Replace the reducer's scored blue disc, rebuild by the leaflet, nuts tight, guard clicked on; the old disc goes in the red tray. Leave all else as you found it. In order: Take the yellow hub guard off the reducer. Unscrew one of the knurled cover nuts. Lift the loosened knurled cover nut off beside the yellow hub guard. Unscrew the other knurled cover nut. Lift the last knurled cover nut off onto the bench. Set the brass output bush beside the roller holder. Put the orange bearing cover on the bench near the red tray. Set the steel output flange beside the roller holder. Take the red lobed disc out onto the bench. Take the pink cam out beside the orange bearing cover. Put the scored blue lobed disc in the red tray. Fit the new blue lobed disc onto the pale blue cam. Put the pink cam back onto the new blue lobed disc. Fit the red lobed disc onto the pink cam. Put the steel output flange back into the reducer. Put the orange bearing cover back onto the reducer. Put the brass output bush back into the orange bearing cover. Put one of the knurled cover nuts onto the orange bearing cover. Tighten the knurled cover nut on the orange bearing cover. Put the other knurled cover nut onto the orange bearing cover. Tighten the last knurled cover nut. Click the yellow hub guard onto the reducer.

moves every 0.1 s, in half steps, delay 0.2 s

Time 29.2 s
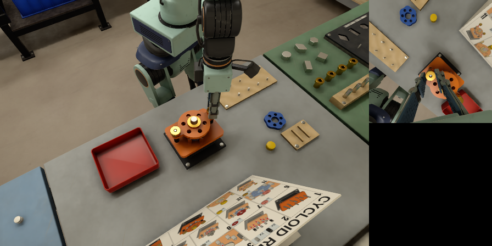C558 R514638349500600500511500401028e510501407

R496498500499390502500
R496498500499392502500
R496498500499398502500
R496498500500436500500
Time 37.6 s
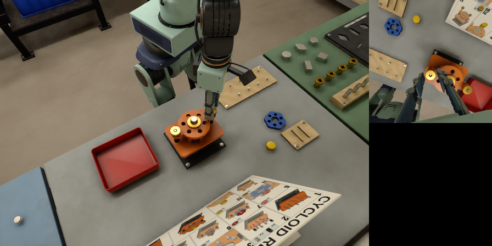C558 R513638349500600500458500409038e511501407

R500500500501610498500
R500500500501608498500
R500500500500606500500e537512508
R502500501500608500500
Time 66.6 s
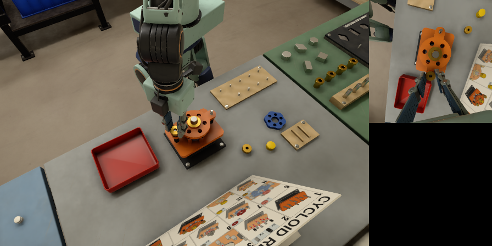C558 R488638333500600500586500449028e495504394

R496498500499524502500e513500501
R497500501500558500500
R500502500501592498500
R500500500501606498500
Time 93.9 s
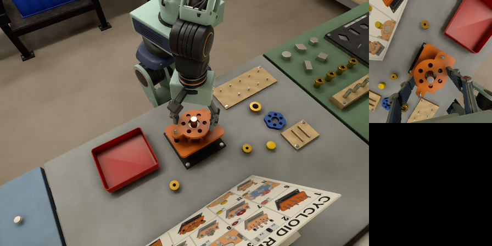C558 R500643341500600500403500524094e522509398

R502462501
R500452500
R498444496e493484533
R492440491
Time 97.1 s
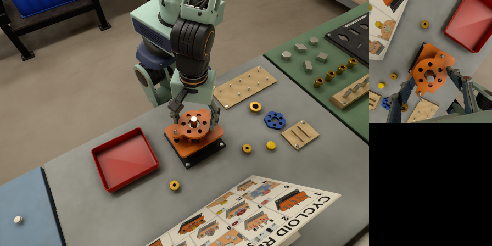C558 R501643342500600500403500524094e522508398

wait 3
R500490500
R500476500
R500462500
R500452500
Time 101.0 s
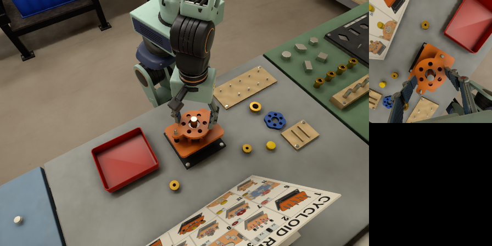C558 R501641341500600500403500524086e522508399

R500518500500500500490
R502520501500500500490
R503520499500498500490
R503522499500498500490
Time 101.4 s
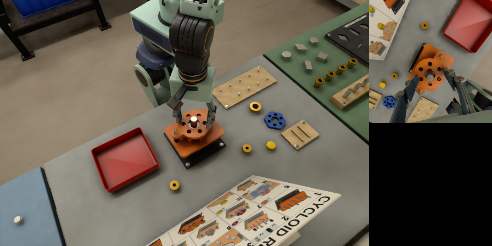C558 R500640341500600500403500524073e522508399

R502522501500500500460
R502520501500500500530
R502512501
R502502501502498501540
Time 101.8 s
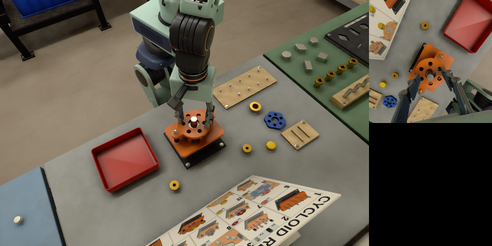C558 R500640341500600500403500524055e521508400

R499496502500500500538
R497494501
hold
hold
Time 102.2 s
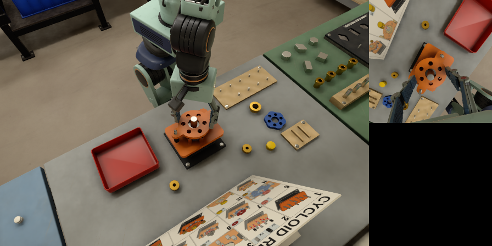C558 R501640342500600500403500524095e521508400

hold
hold
R501508498
R501514498
R500516500
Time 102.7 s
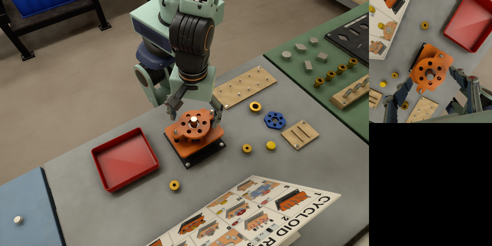C558 R500640342500600500403500524108e521507400

R502512501
R500506500
R500502500500500500460
R500502500500500500460
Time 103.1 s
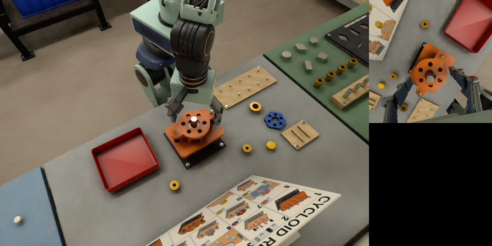C558 R501643341500600500403500524109e522509398

R500502500500500500460
R500502500500500500460
R500502500500500500490
R500502500500500500490
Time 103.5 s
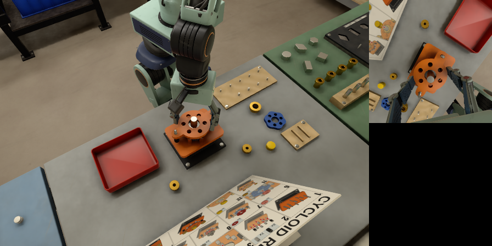C558 R501643341500600500403500524094e522509398

R500502500500500500490
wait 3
R500496500
R500492500
R500486500
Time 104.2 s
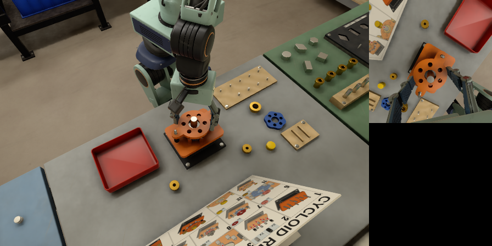C558 R501643341500600500403500524094e522509398

R500482500
R500488500e505498507
hold
hold
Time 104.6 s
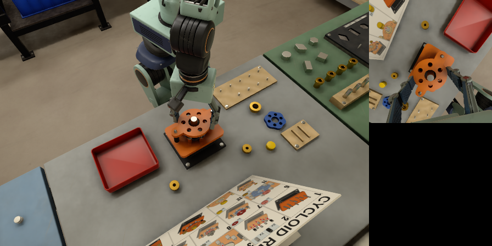C558 R501641341500600500403500524094e521507400

hold
R500488500
R500480500
R500476500
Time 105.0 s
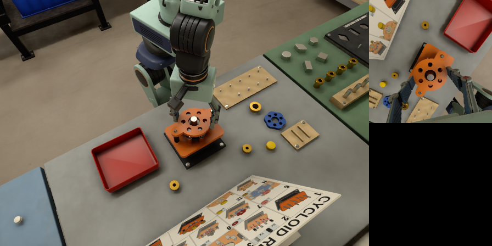C558 R501640341500600500403500524094e522508400

R500472500
R497466498
R493462492
R482470476
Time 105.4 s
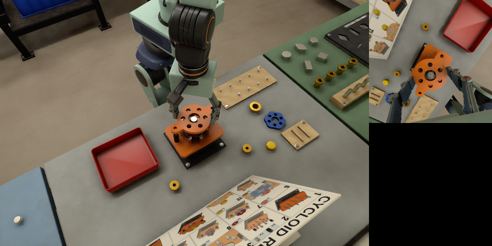C558 R501635341500600500403500524094e521505404

R466486455
R452508435
R444522421
R438528416
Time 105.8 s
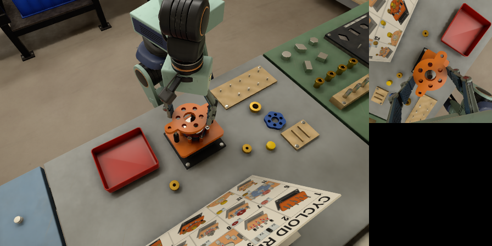C558 R496629336500600500403500524094e519506402

R439528418
R439528418e482556423
R438530416
R440532417
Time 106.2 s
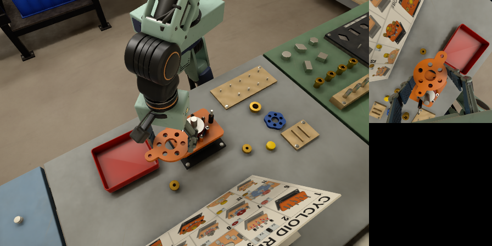C558 R484635318500600502403500524094e517516383

R440536419
R445550427496500502500
R454566436
R467580453
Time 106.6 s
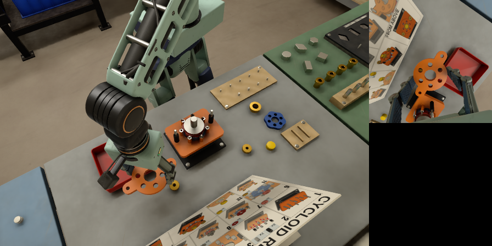C558 R470643300501600502403500524094e510531366

R480584470
R493568484
R499546495e499530486
R500526500e504516493
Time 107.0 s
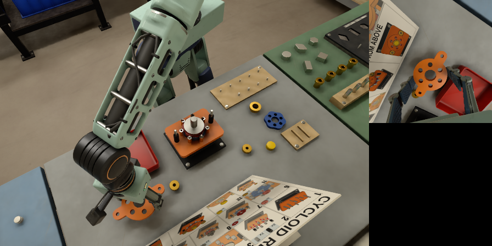C558 R462660289500600501403500524094e502546355

R500516500e502508497
hold
R500502500
hold
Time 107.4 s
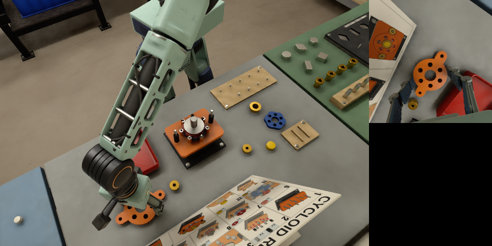C558 R462667289500600500403500524094e502551353

hold
R500500500500500500514
hold
hold
hold
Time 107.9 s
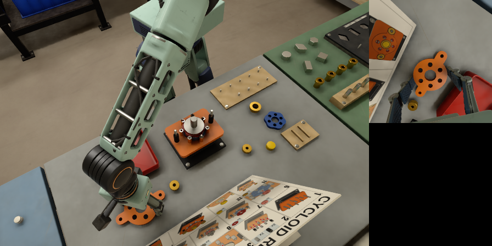C558 R462668289500600500403500524096e502551353

R500496500
R500486500500498500500
R501472503500494500500
R503456506500490500500
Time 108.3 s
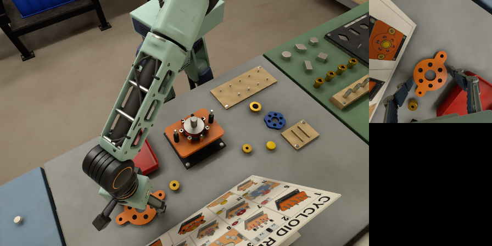C558 R462667289500600500403500524108e502551353

R513440517500482500500
R527430534500476500500
R539432553500474500460
R550446566503474499460
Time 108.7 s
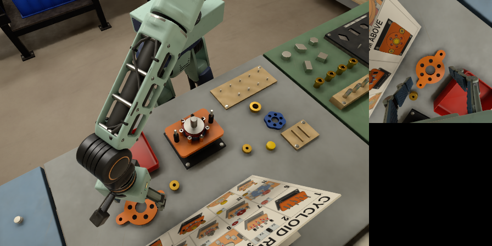C558 R463658290500600500401500516108e503544356

R555458573503474499460e535434559
R555462576502474501460e534436566
R555462576502476501460e525438568
R554460575503476499463e519442571
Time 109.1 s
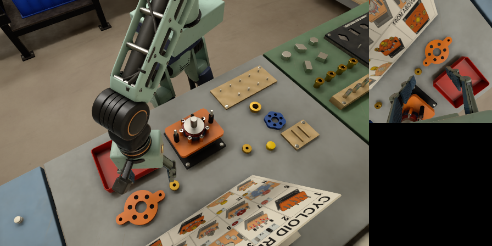C558 R473645304500600499400500495085e510527369

R555462573503474499500
R557462577503474499500
R555460576502476501500
R555462573502476501500
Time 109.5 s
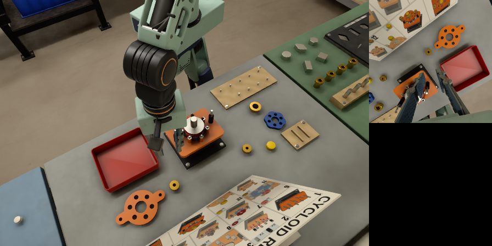C558 R485637321500600499403500476034e514513386

R548474565503476499500
R539494553503478499500
R525514533503482499500
R514530515503486499500
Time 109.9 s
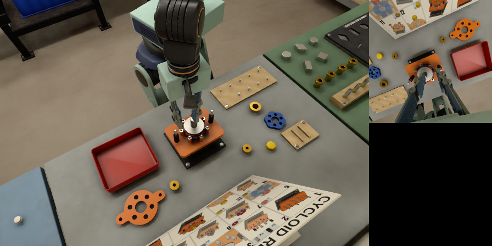C558 R497629337500600499409500458034e511502404

R504536505502492501500
R500534500
R500528500
R500520500
